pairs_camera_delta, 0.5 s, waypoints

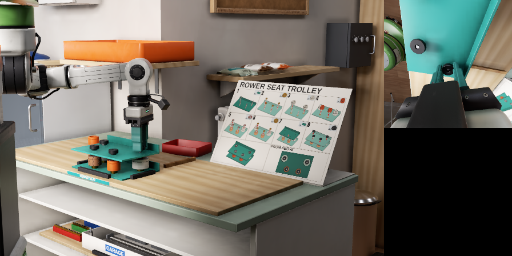R -155 54 1746, 0 98 17, 34 -16 92, 27. Base. Camera 449, 0 -98 -17

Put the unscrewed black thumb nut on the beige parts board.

position x=+0 y=-2 z=+0 rotation rx=+0.1 ry=+11.7 rz=+2.1 grip=+15 | base forward=+0 left=+0 turn_left=+0.0
